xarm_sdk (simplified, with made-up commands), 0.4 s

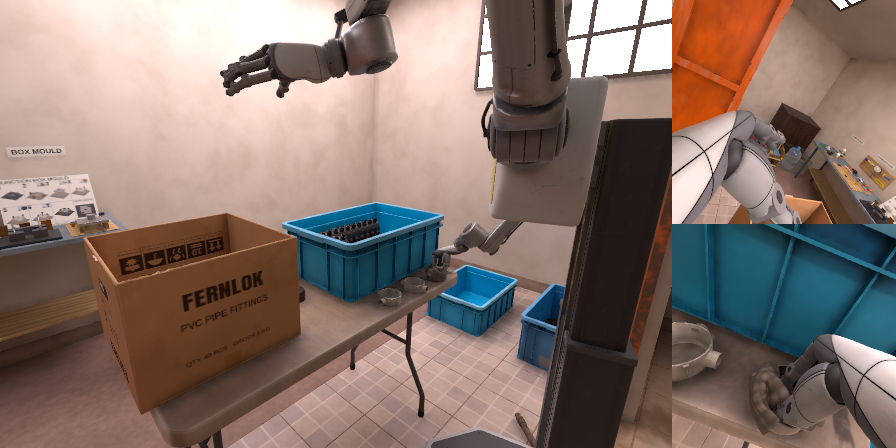R 344 -446 24, 10 24 -97, 93 -37 0, 0, tips 16 37 135, 25 53 135, 6 54 136, -11 47 60. L 541 378 705, 92 -14 -37, -19 -98 -8, 104, tips 9 10 133, 25 -112 135, 7 -113 135, -11 -113 131. Base. Camera 59 908 612, 48 -84 -26, -87 -50 -1
right.set_servo_cartesian([344.4, -446.2, 23.8, 179.8, -14.8, 68.2])
right.set_gripper_position(1)
right.move_thumb(16.2, 36.9, 135.1)
right.move_index(25.5, 52.8, 135.3)
right.move_middle(6.4, 53.7, 135.8)
right.move_ring(-11.2, 47.0, 60.3)
left.set_servo_cartesian([540.6, 378.0, 704.7, -167.3, -67.4, -22.5])
left.set_gripper_position(850)
left.move_thumb(8.8, 9.9, 133.1)
left.move_index(24.9, -112.5, 134.8)
left.move_middle(6.5, -112.5, 135.3)
left.move_ring(-11.3, -113.1, 131.3)
base.move(0.0, 0.0, 0.0)

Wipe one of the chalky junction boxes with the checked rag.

right.set_servo_cartesian([358.9, -449.8, 15.7, 179.8, -14.9, 68.1])
right.set_gripper_position(0)
right.move_thumb(21.8, 76.8, 116.8)
right.move_index(19.1, 34.7, 127.0)
right.move_middle(4.2, 35.2, 125.0)
left.set_servo_cartesian([535.6, 378.4, 706.6, -167.1, -67.5, -22.7])
base.move(-0.1, 0.3, 0.0)
